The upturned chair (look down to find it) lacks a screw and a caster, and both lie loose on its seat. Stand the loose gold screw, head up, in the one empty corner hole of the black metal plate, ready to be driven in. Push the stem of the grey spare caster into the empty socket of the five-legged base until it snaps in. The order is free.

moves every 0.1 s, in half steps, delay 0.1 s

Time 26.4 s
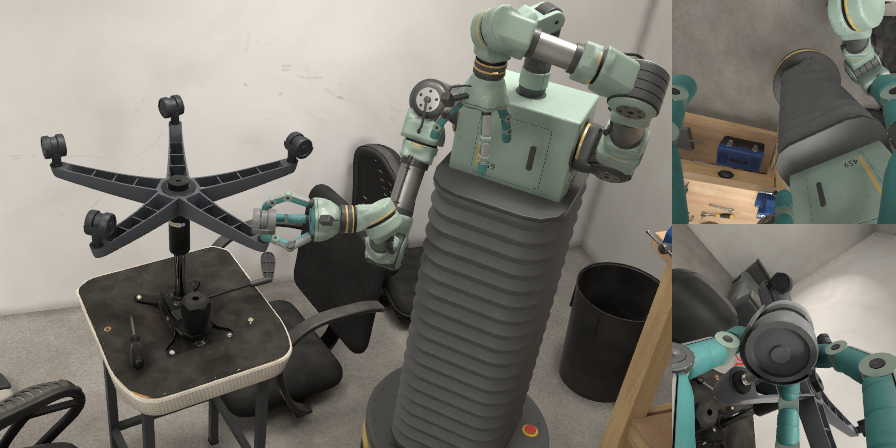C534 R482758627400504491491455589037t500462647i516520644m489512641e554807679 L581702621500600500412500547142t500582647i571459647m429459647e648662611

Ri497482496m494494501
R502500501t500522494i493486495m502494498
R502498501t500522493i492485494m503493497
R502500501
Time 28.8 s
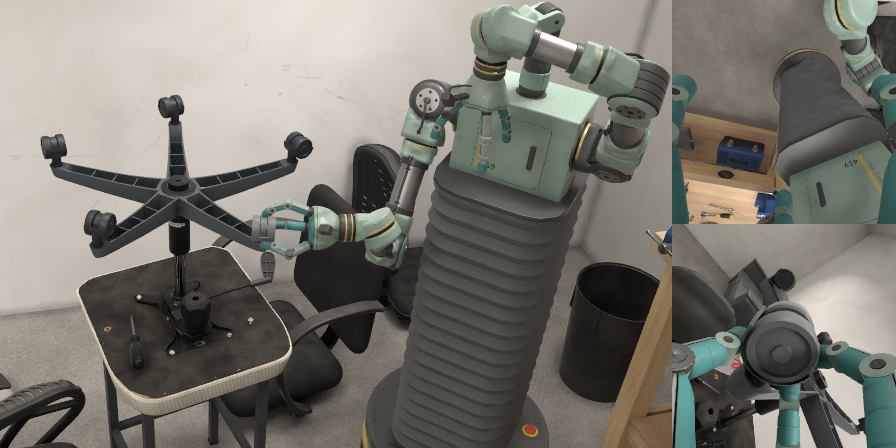C534 R482763627400501492492454588038t500462647i516520644m489512641e554809682 L581702621500600500412500547142t500582647i571459647m429459647e648662611

R504502501
R502504501
hold
Rt500519494i496484495m497494500
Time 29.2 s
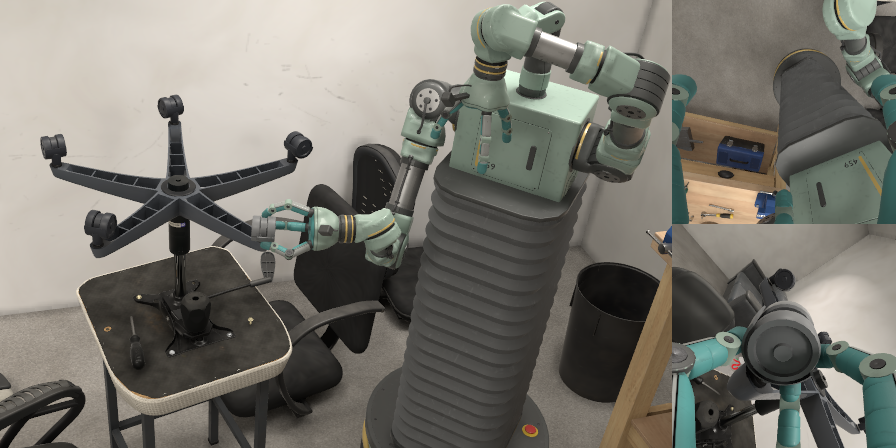C534 R482763627400501492493454589038t500463647i516521644m489513641e554809683 L581702621500600500412500547142t500582647i571459647m429459647e648662611

R502502501t500518495i496484496
Rt500517495m496495501
hold
R501498503500500500500
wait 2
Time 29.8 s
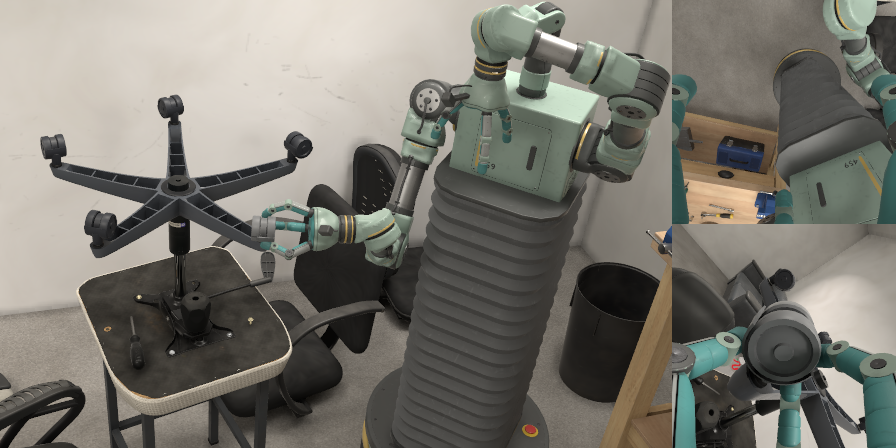C534 R482763627400501492493454589038t500463647i517521644m489513641e554809683 L581703621500600500412500547142t500582647i571459647m429459647e648662611

R502498501
hold
Rt500520494i492482493m499493499
R501502503t500530488i481476485m510486492
R501506503t500535485i476473480m515484488
R502510501t500537484i475472479m516483487
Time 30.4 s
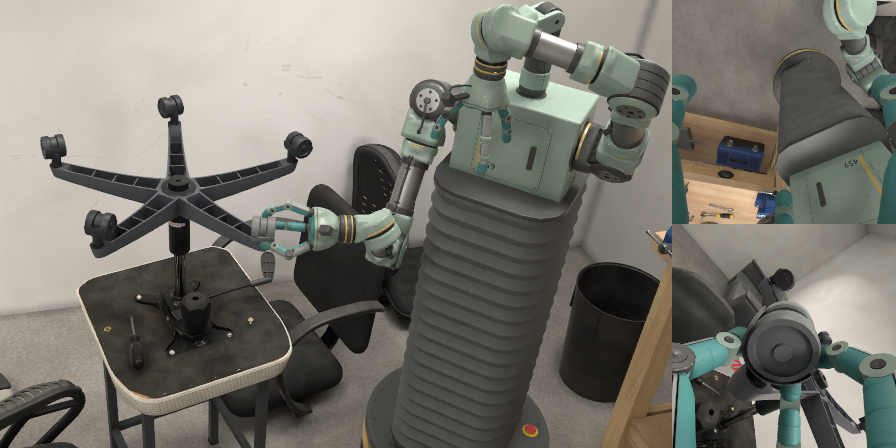C534 R482763627400500492493454589036t500463647i516521643m491512640e555809683 L581702621500600500412500547142t500582647i571459647m429459647e648662611

R502512501m514484489
R502516501t500536485i477473481m512484490
R500518500t500534486i478473483m510485492
R500522500t500531487i480474484m508485493
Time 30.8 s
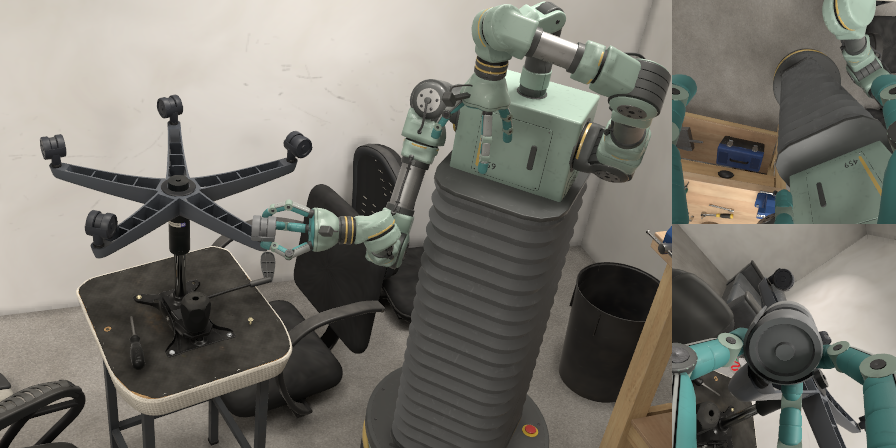C534 R483764627400499492493455589036t500465647i517522644m492513640e555810683 L581702621500600500412500547142t500582647i571459647m429459647e648662611

R500524500t500528489i482475486m505486495
R498526499t500526491i483478489m505488495
R500528500t500523492i485479491m502489497
Rt500518494i484481492m498490499
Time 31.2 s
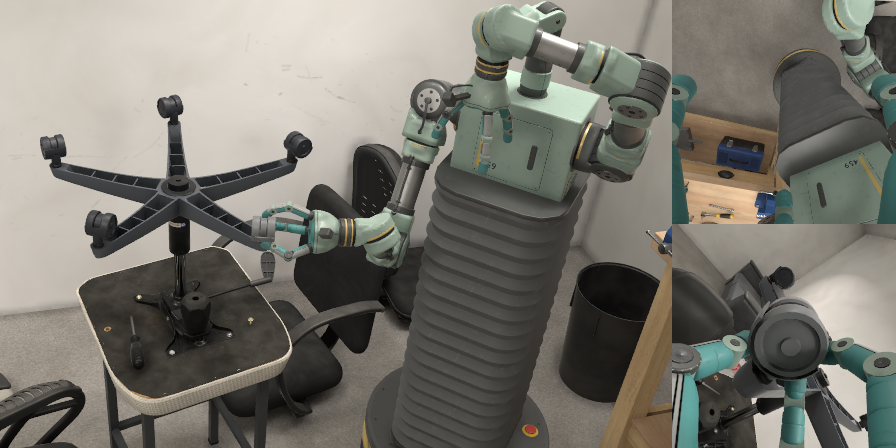C534 R482765627400499493494454589034t500471646i523522645m497514639e555810684 L581702621500600500412500547142t500582647i571459647m429459647e648662611

Rt500508497i485485493m489494503
Rt500504498i489487495m484497505
Rt500502500i492488497m482498507
Rt500499500i493489497m483500506
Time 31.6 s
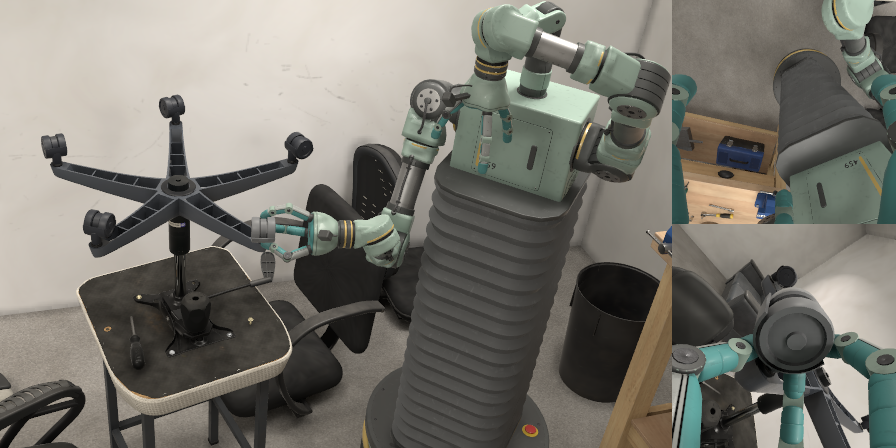C534 R482767627400500493494454589036t500475644i529523647m487510642e555810685 L581703621500600500412500547142t500582647i571459647m429459647e648662611

Rt500496502i492490498
Rt500495502i493493498m493503502
R503506499t500501500i489489497m497500501
Rt500499501i493492499m492502503
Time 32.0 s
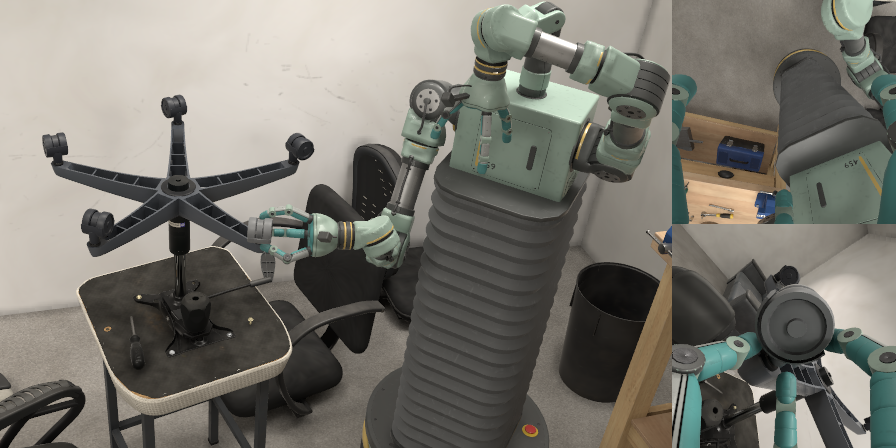C534 R482767627400500492493454589045t500471646i532522648m481513644e556811685 L581702621500600500412500547142t500582647i571459647m429459647e648662611

Ri492491498m491502503
Ri490490497m490502503
Rt500499500i488489496m491501502
Ri487488496m491500502
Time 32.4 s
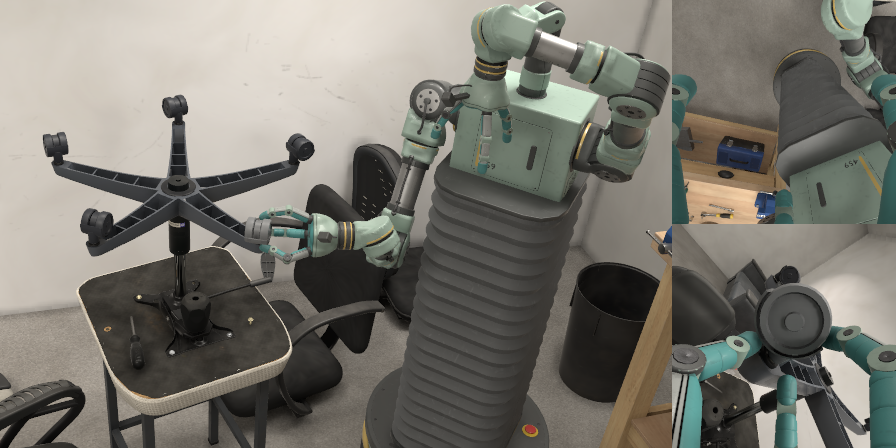C534 R482767627400500492493454589048t500471647i533521648m477516646e556810685 L581702621500600500412500547142t500582647i571459647m429459647e648662611

Ri485487495m491499502
Ri484486495m499499500
R503504499t500491500i491491495m496504499
R503502497t500490500i492492495m496505499
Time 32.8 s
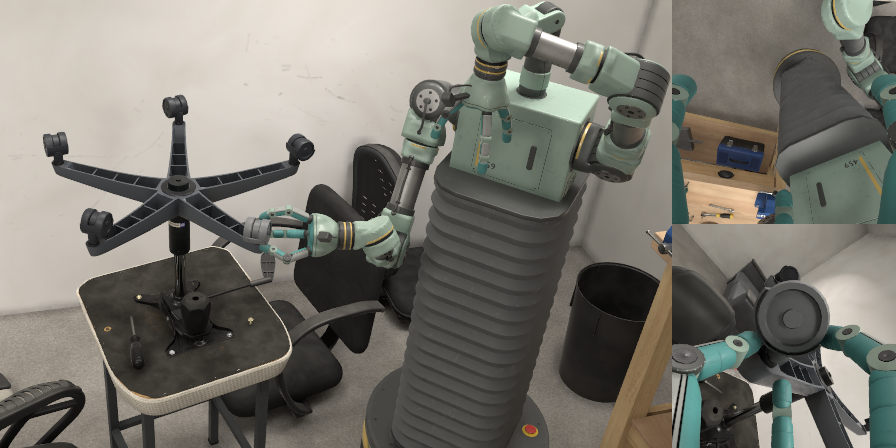C534 R482767627400500493493454589054t500468647i533520648m470516647e555810685 L581702621500600500412500547142t500582647i571459647m429459647e648662611

R503500497
R504494495
R509490493i492491496
R515488491
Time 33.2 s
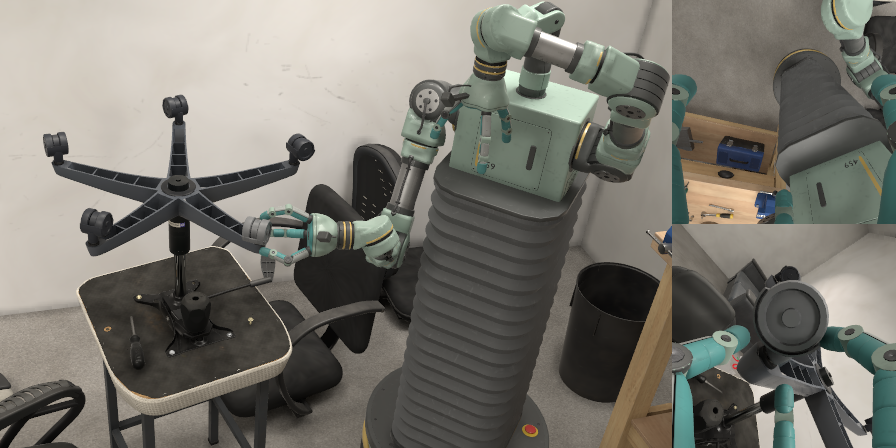C534 R482767627400500493493454589062t500460647i533520646m466520647e555810685 L581702621500600500412500547142t500582647i571459647m429459647e648662611

R523488490i494493497
R535488493i497496499
R551488497i504503502e526500489
R571492501i507506503e540504492
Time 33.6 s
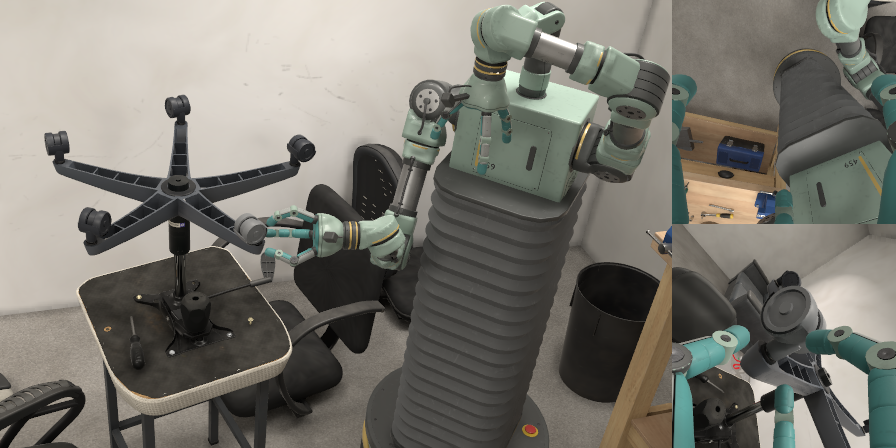C534 R487766625400501492493454588058t500460647i528513644m466520647e559810682 L581703621500600500412500547142t500582647i571459647m429459647e648662611

R576494503i506507503e545506496
R570496502e543504496
R551496503
R530498501i501501500
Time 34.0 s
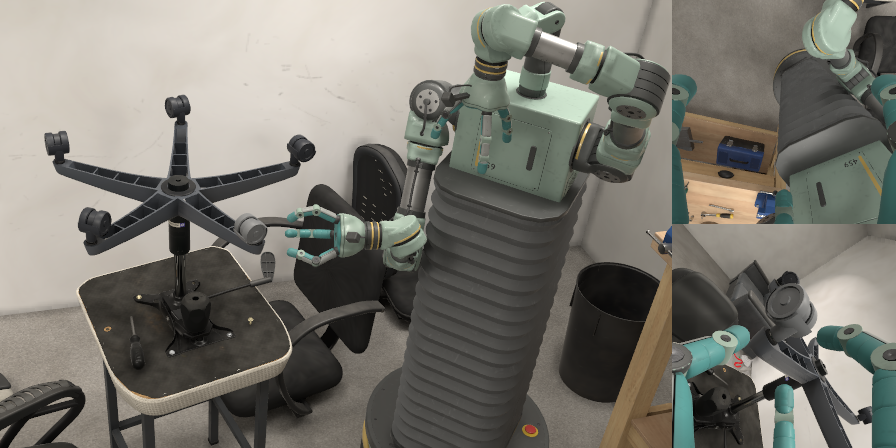C534 R498765625400501492493454589063t500460647i534520647m466520647e566811682 L581702621500600500412500547142t500582647i571459647m429459647e648662611

hold
hold
hold
hold
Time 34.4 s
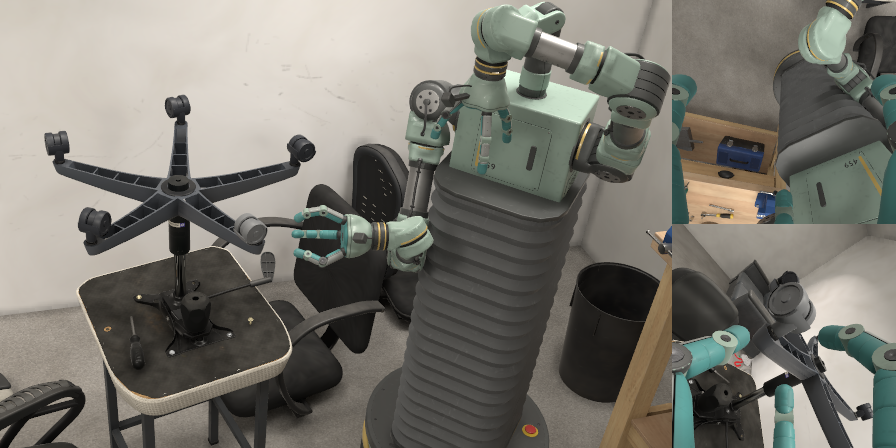C534 R500765625400501492493454589064t500460647i534520647m466520647e567811682 L581703621500600500412500547142t500582647i571459647m429459647e648662611

hold
R501506503e499508497 L503508503e498512499
R501522503e499524497 L503522503e498526499
R501538503e499540497 L502538501e496544499
R499542502e497546497 L502544501e496550499
R500534500e498538495 L502534501e497540501
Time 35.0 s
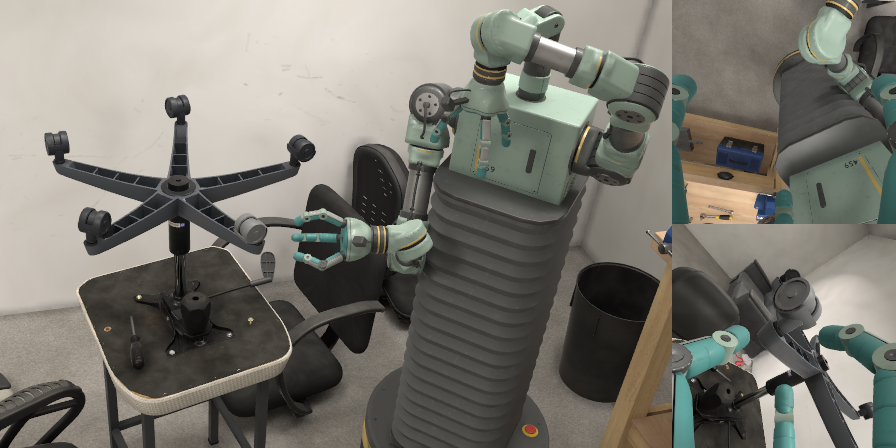C534 R500769625400501492493454589064t500460647i535520647m466520647e567814682 L581706621500600500412500547142t500582647i571459647m429459647e648665611

L501518503
hold
R503496503
hold
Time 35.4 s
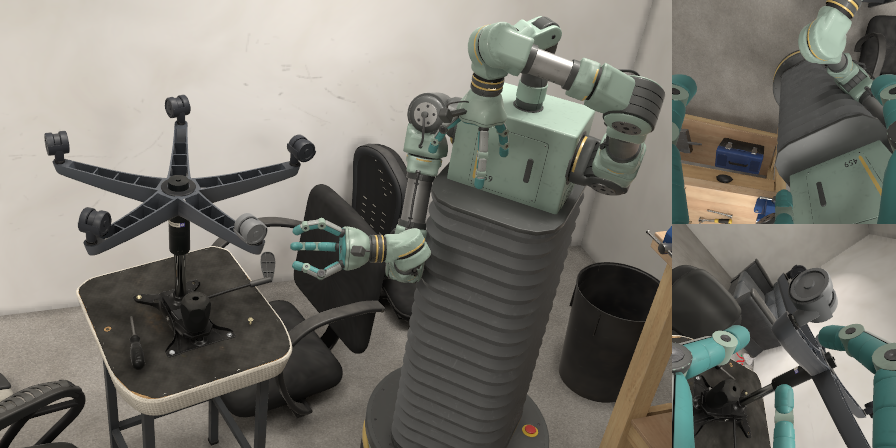C534 R500773625400501492493454589064t500460647i535520647m466520647e567819682 L581710621500600500412500547142t500582647i571459647m429459647e648670612

hold
hold
hold
Re480498503
R501498503e459496505
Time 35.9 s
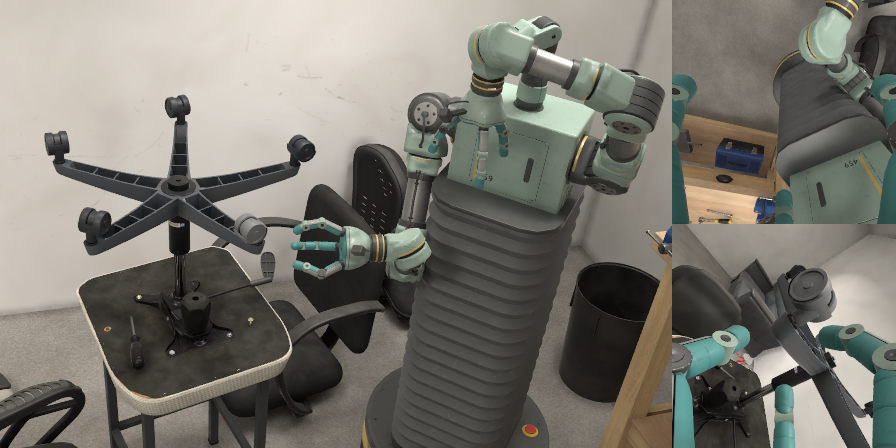C534 R500773625400501492493454589064t500460647i535520647m466520647e566819682 L581710621500600500412500547142t500582647i571459647m429459647e648670611

Re443494507
Rt500501500i499499500m501499500e439492506
R499504504501498498500t500510500i492495500m508495500e449494508
R497514503504496495500t500512500i490494500m511494500e467500513
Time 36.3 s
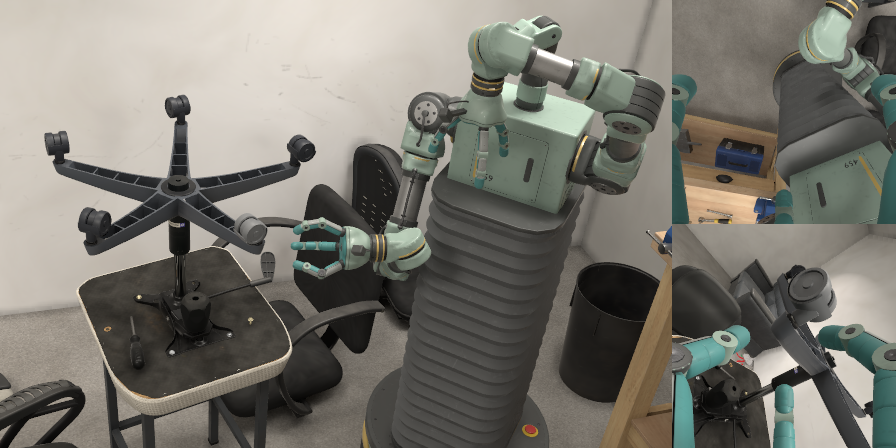C534 R500773625400501492493454588059t500463647i533519647m467519647e557818683 L581710621500600500412500547142t500582647i571459647m429459647e648670611

R490536504508492490500t500512500i489494500m511494500
R482560508515486484500t500512500i489494500m511493500
R474586511522480479500t500505499i494497498m506496498
R466604514528474473500t500517492i479488489m521487488e481520570
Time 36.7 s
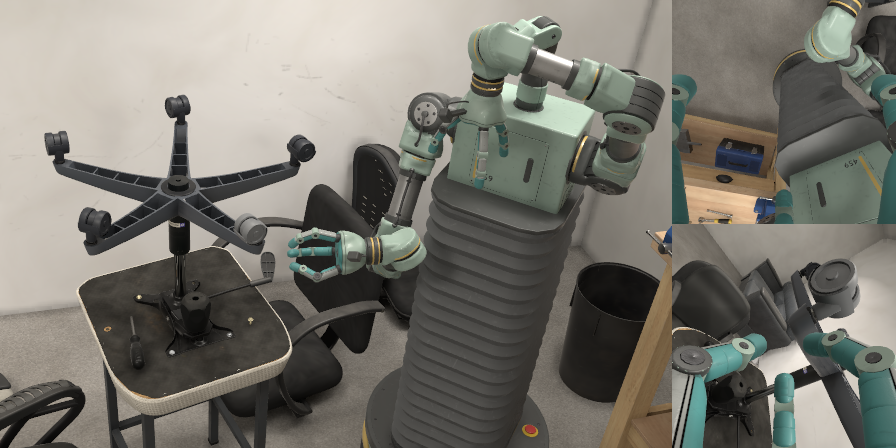C534 R497782625401509486483449584030t500478647i520512646m480511647e555820689 L581710621500600500412500547142t500582647i571459647m429459647e648670611

R461610517532472470500t500503499i497498499m504498499e471516572
R456602519533470466500t500513495i485491493m516491492e465508566
R456590519534468464500t500494504i507504505m492505505e461502555
R455576521534468464500t500506498i492495497m508496497
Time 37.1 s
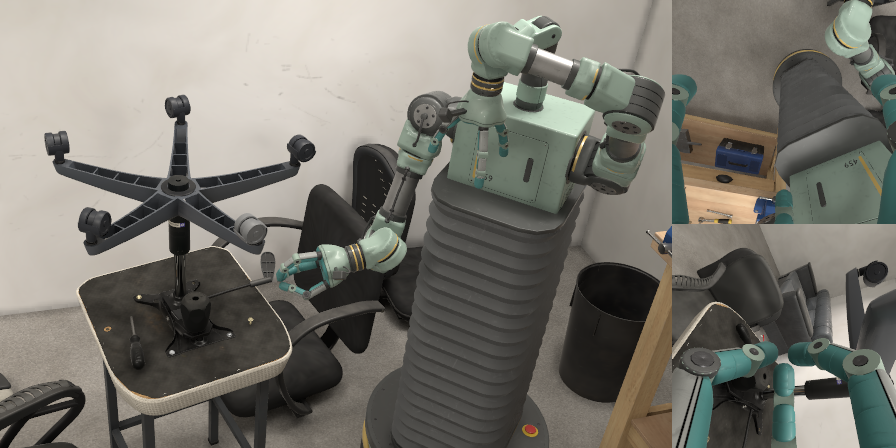C534 R490800628409530473460440569004t500488643i508505641m493504641e550822701 L581710621500600500412500547142t500582647i571459647m429459647e648670611

R454568523534468464500t500492504i509505505m490506506
R452564524536466463500
R452558522534468464500m491505504e447484520
R458552520531470467500e446482515
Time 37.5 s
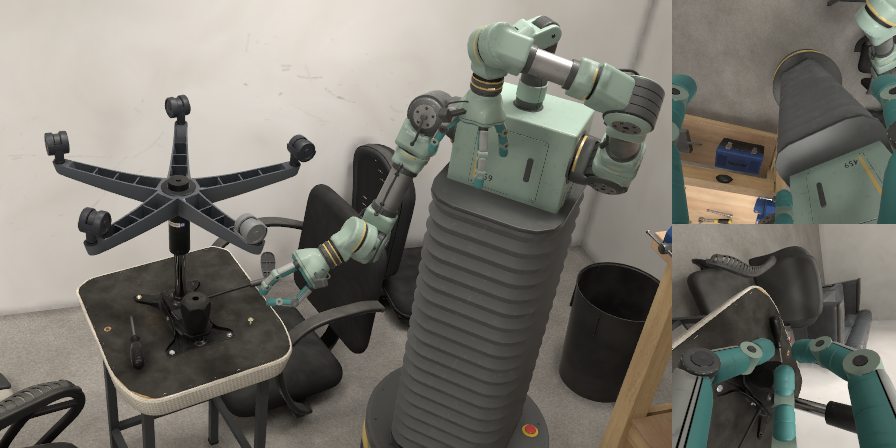C534 R482813631423554466436439547021t500481646i516509646m484509646e543821706 L581710621500600500412500547142t500582647i571459647m429459647e648670611

R468540515523478475500
R478528511516484481500
R489514506509490489500
hold
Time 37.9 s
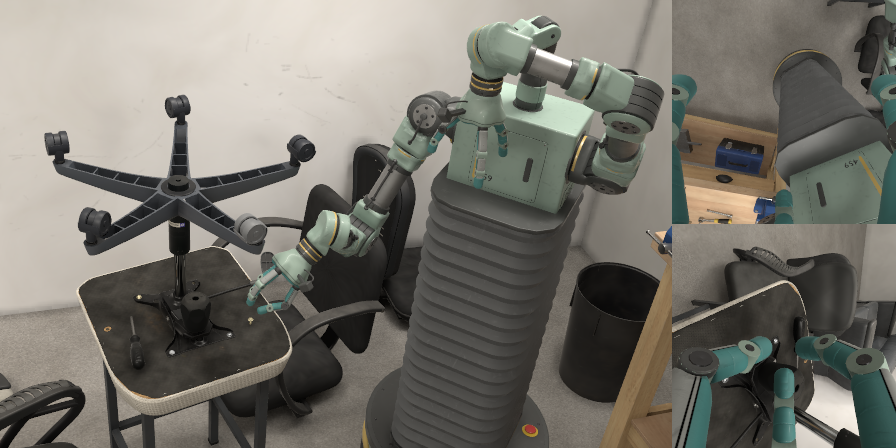C534 R478819633434566465425442533024t500480647i517510646m483510647e538819708 L580710621500600500412500547142t500582647i571459647m429459647e648670611

R501500503
hold
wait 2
R502498501 L504500501
R502508501e497508497 L504510501e496514499
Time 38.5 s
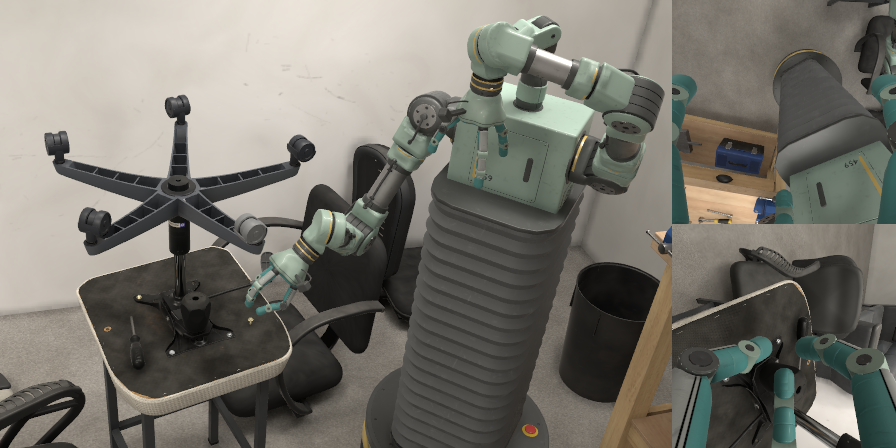C534 R477820633435568465424443531024t500480647i517510646m483510647e537819708 L581710621500600500412500547142t500582647i571459647m429459647e648670611

R502524501e497526497 L504526501e496530499
R504544501e498544499 L504546501e497548497
R504558501e499554502 L504560501e499560493
R502560501e499556502 L504562501e499562493
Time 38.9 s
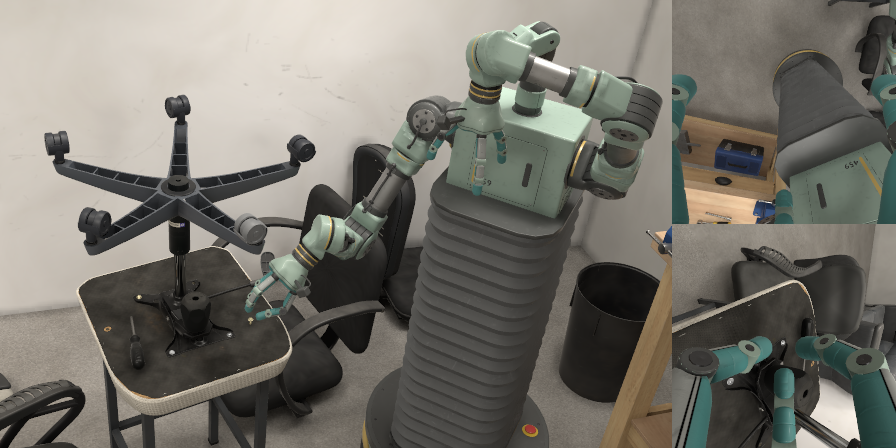C534 R477826633435568465424443532024t500480647i517510646m483510647e537824709 L581717621500600500412500547142t500582647i571459647m429459647e648676611

R502556501e498554499 L504556501e497560497
R502550501e498554495 L504550501e498556499
R504540501e497552490 L506540502e498550506
Re496536488 L506524502e497534507
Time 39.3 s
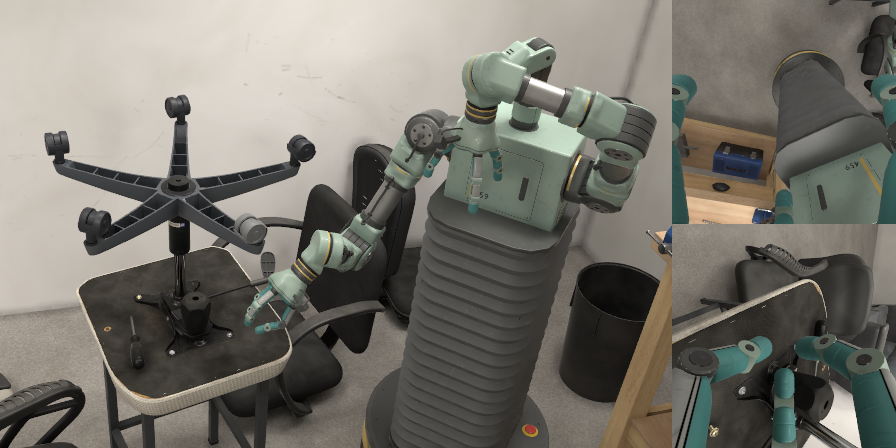C534 R477836633435568465424443531024t500480647i517510646m483510647e537834709 L581727621500600500412500547142t500582647i571459647m429459647e648686611

hold
R502498501 L504500501
hold
hold
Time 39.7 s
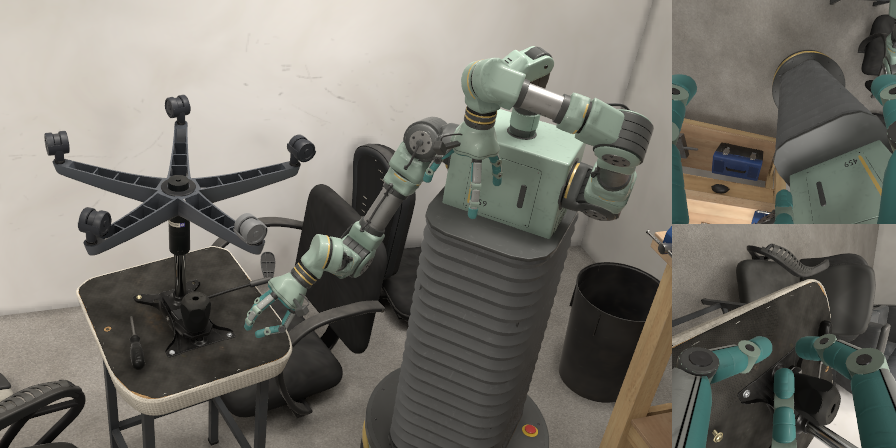C534 R477837633435568465424443532024t500480647i517510646m483510647e537836708 L581728621500600500412500547142t500582647i571459647m429459647e648688612

hold
hold
R501500507503496497500t500503499i498499499m503498499
R500504515509492493500t500509496i489494495m511493494
R498510532517486485500t500504498i496498498m505497497
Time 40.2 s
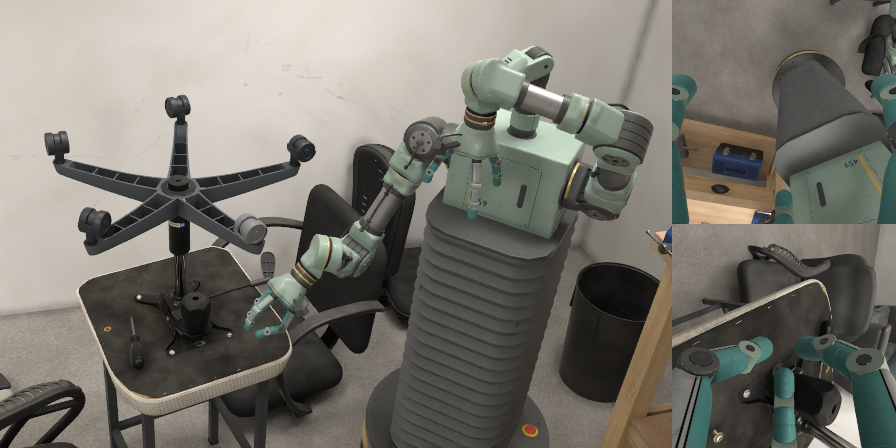C534 R477838634437569465423444529017t500483645i514508645m486508645e536836709 L581728621500600500412500547142t500582647i571459647m429459647e648688611

R494516547524480477500t500509496i489493494m512493494
R491520559529474471500t500496502i505503503m495503503
R490524567532470468500t500495503e467484506
R489526569534468464500
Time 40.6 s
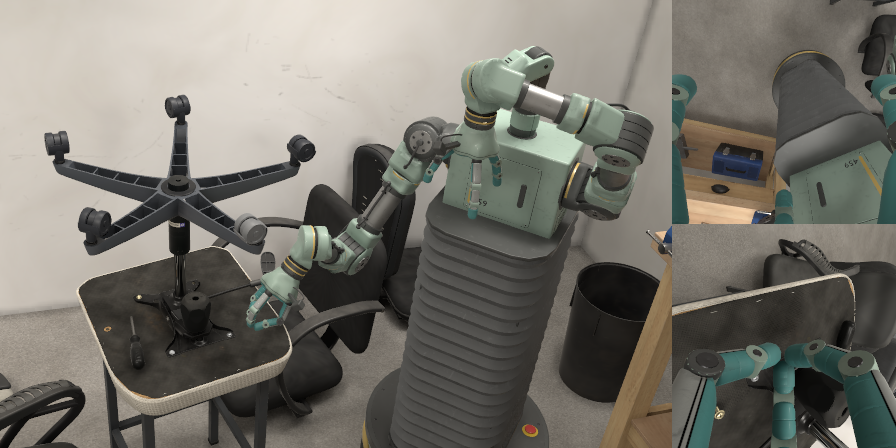C534 R476842643452582469412453511013t500484645i513507645m488507645e533835710 L581728621500600500412500547142t500582647i571459647m429459647e648688611

R489528571536466465500
R489528569534468464500e456474508
R492530568533468466500m499501501e436462537
R492534568532470468500e421450563
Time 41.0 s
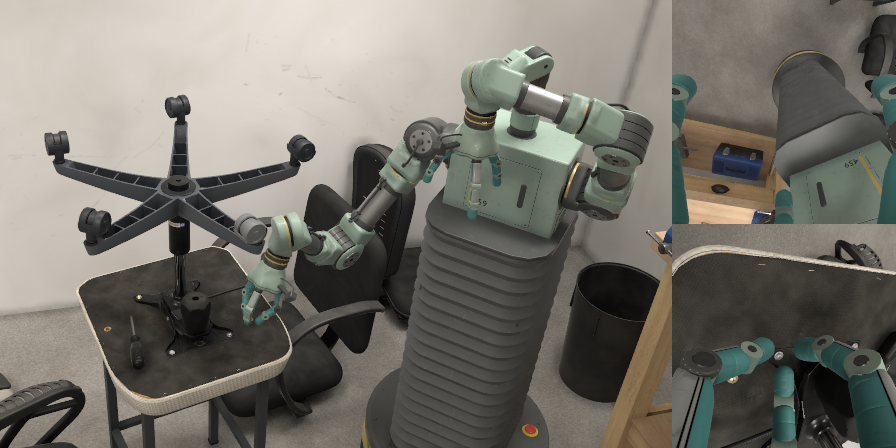C534 R475847654475595480405472486020t500482647i515509646m485509646e526831712 L581728621500600500412500547142t500582647i571459647m429459647e648688611

R491538570532472470500e415440578
R491540570529474471500e426440572
R494538564526478474500e440446558
R495530550519482480500e457460537
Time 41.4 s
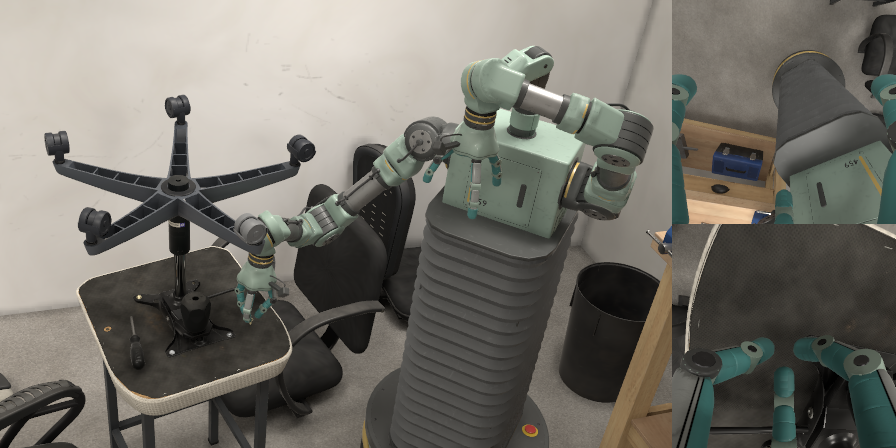C534 R473855666493600494406492468020t500482647i516509646m484509647e513821724 L581728621500600500412500547142t500582647i571459647m429459647e648687611

R498520536512488486500e471472523
R501510520507492492500e485484509
hold
hold
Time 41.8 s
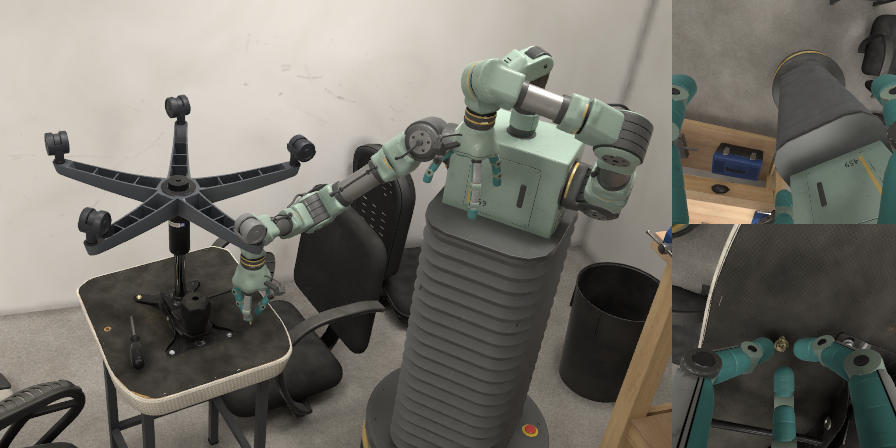C534 R473858671500600500407500462020t500482647i516509646m484509647e510817728 L581728621500600500412500547142t500582647i571459647m429459647e648688611

hold
R501504503
R501510503e500502500
R503518503e501502503
R504520501e501502503
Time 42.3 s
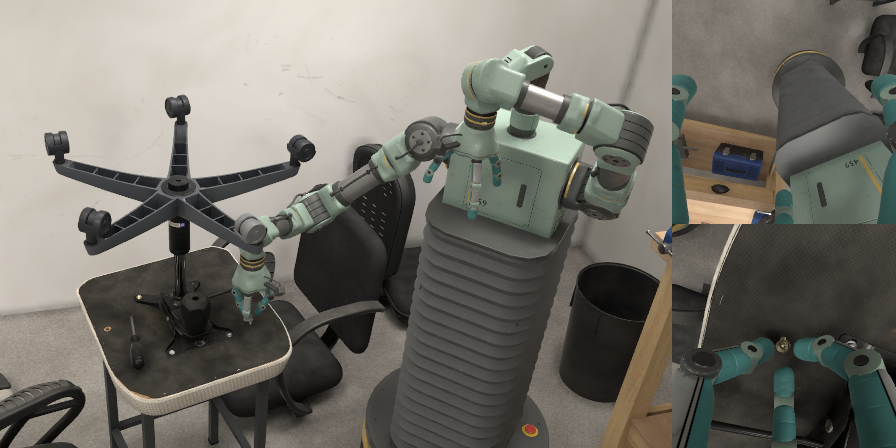C534 R473859671500600500407500462020t500482647i516509646m484509647e510818728 L581728621500600500412500547142t500582647i571459647m429459647e648688611

R504518501
R502514501
R502510501
R502506501
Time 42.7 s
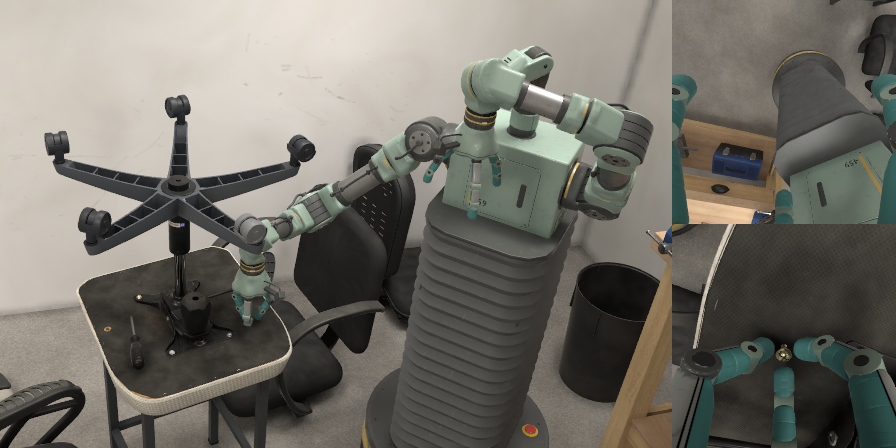C534 R473862671500600500408500462020t500482647i516509646m484509647e510818729 L581728621500600500412500547142t500582647i571459647m429459647e648688611

hold
hold
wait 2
R502494501t500505500i497498500m504498500
Rt500503499i497498499m503498499
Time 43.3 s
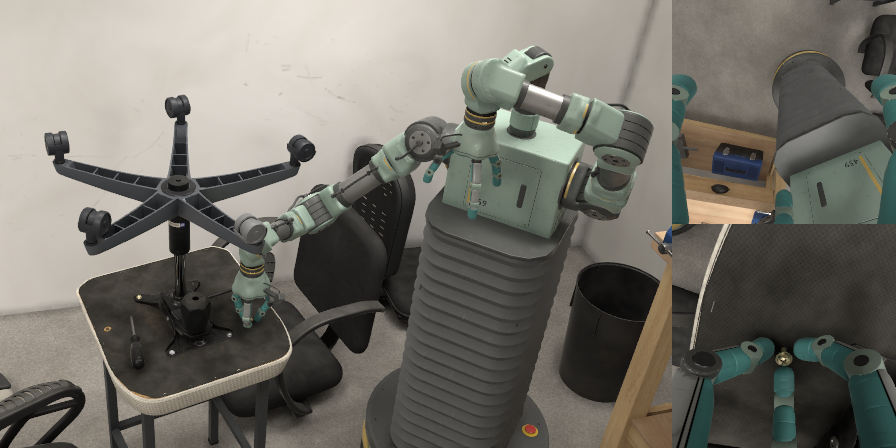C534 R473863671500600500407500462020t500482647i516509646m484509647e511819729 L581728621500600500412500547142t500582647i571459647m429459647e648688611

Rt500503499m504498498
Ri499500500m502499500
Rt500502499i498499499m502499499
Rt500502500
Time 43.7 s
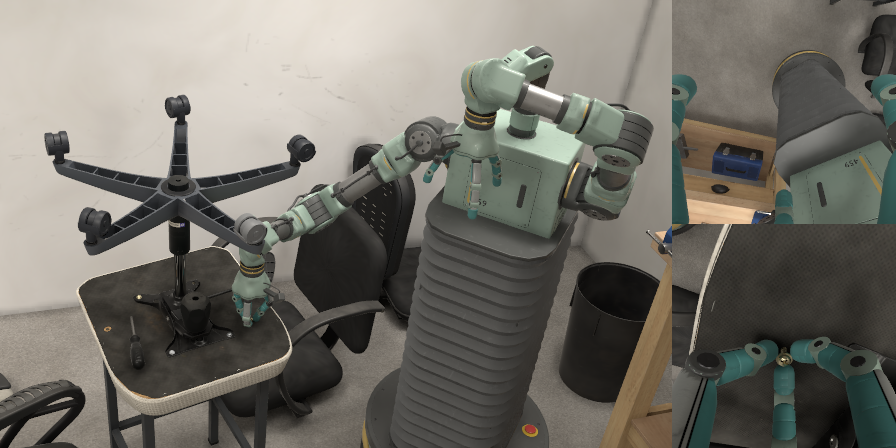C534 R473863671500600500408500462013t500486646i513508646m488507646e511819729 L581728621500600500412500547142t500582647i571459647m429459647e648688611

hold
Ri499499500
hold
Rt500501499
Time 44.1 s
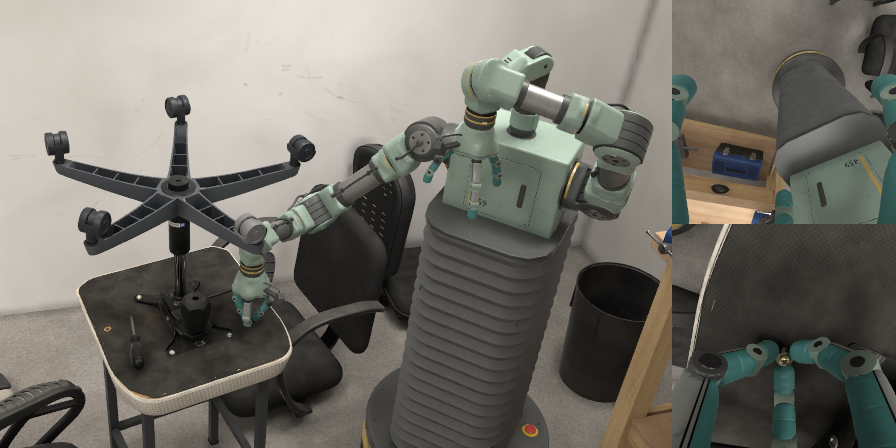C534 R473863671500600500408500462012t500486646i513507646m488507646e511819729 L581728621500600500412500547142t500582647i571459647m429459647e648688611

Rt500502499i498499499
hold
R504492501
R504488501
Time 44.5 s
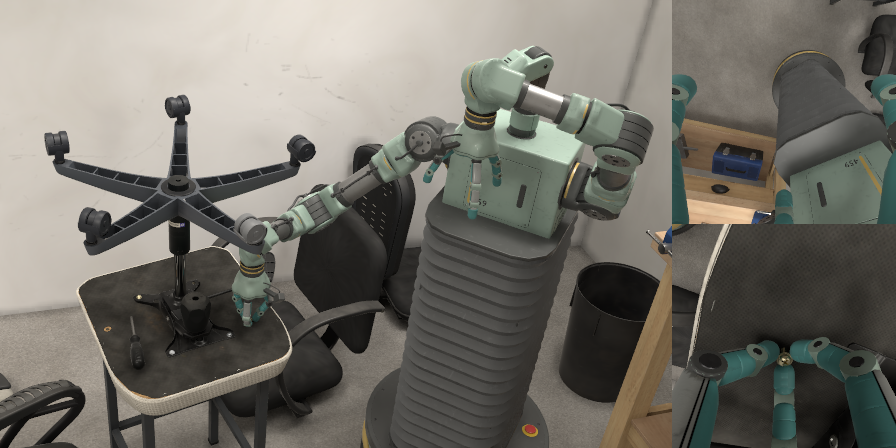C534 R473863671500600500408500462012t500487646i512507646m488507646e511819729 L581728621500600500412500547142t500582647i571459647m429459647e648688611

R502482501m502499500
R502478501
R502476501
R502480501
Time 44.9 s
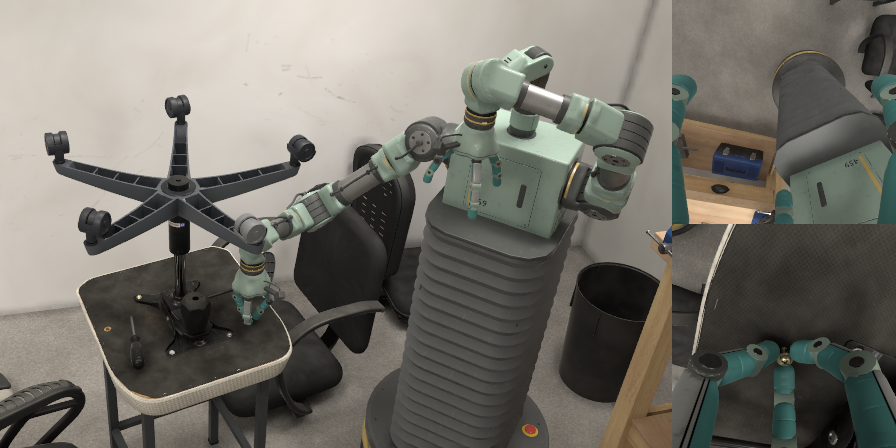C534 R473861671500600500407500462011t500487646i512507646m488507646e509817730 L581728621500600500412500547142t500582647i571459647m429459647e648688611

hold
hold
hold
hold
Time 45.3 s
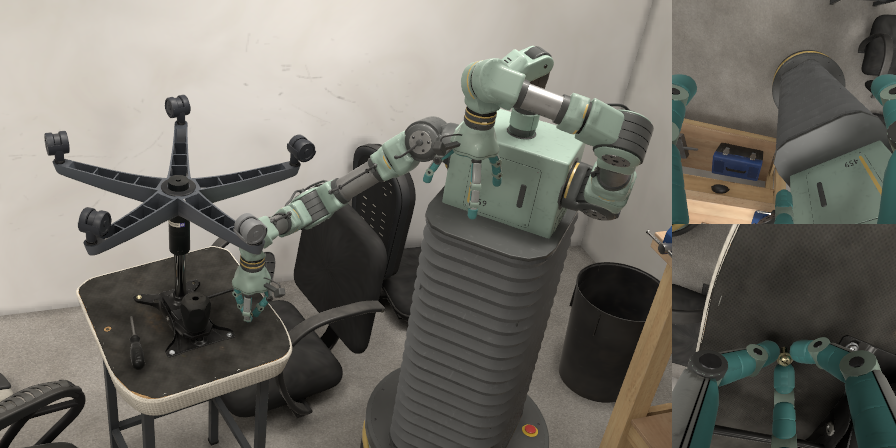C534 R473859671500600500408500462011t500487646i512507646m488507646e508816730 L581728621500600500412500547142t500582647i571459647m429459647e648688611

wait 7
R501492503499500502500
R496488505500502504500
R489478511502502512500
R481470516503502519500
R475460520504500523500e496492511
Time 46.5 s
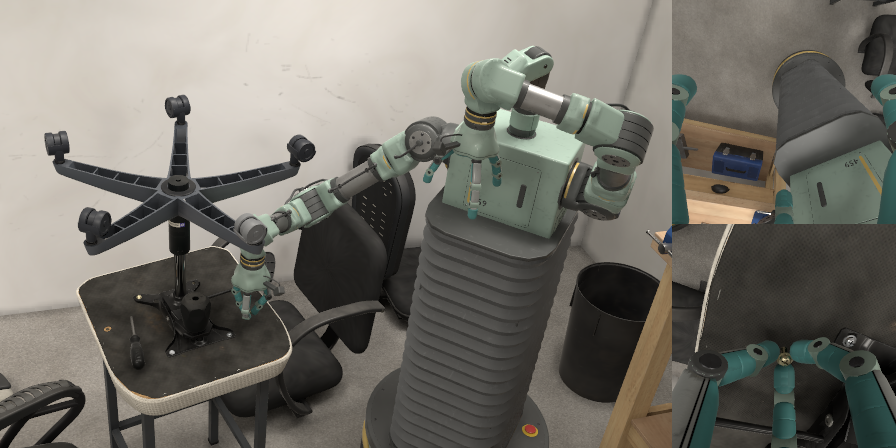C534 R471857672495600501407495463011t500487646i512507646m488507646e507815731 L581728621500600500412500547142t500582647i571459647m429459647e648688611

R470456520502500527500
R468454521503500529500
R466456525505502530500
R464462531506502528500
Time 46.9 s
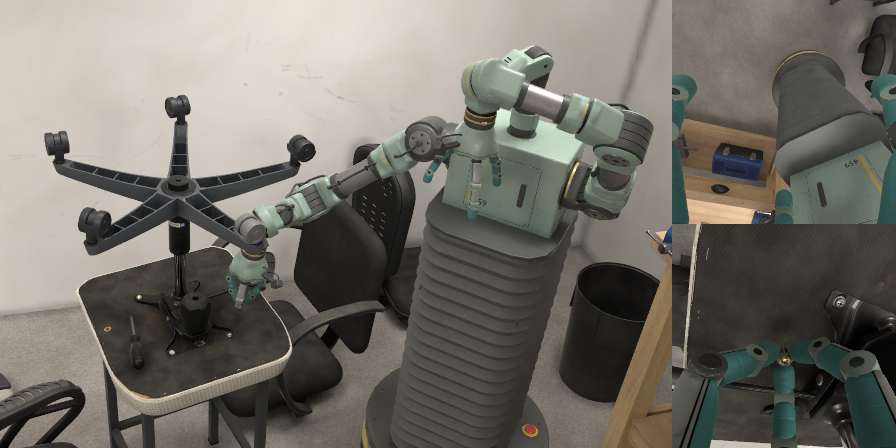C534 R466851675481598503409483463011t500487646i512507646m488507646e507814734 L581728621500600500412500547142t500582647i571459647m429459647e648688611

R461470538506502528500
R458482546506500528500e511506526
R457492554508500529500
R455500557507500526500
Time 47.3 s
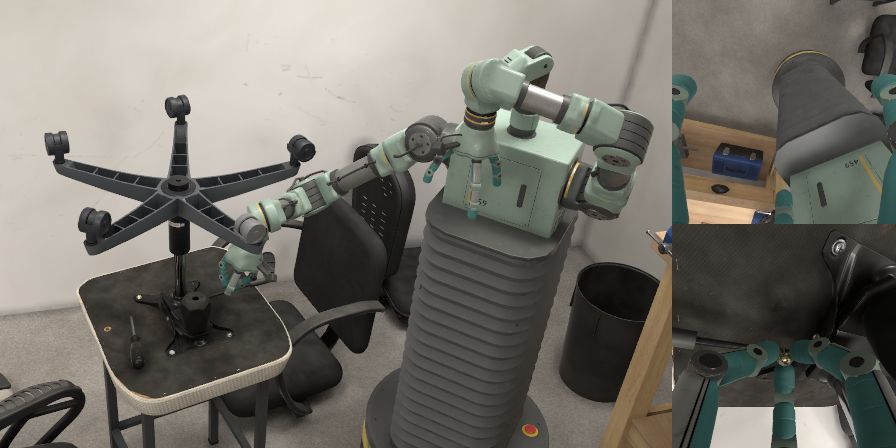C534 R458847683464593507413469462011t500487646i512507646m488507646e508813739 L581728621500600500412500547142t500582647i571459647m429459647e648688611

R457506558506502524500
R461516560500500515500
R468526558495500507500
R474534554491498496500
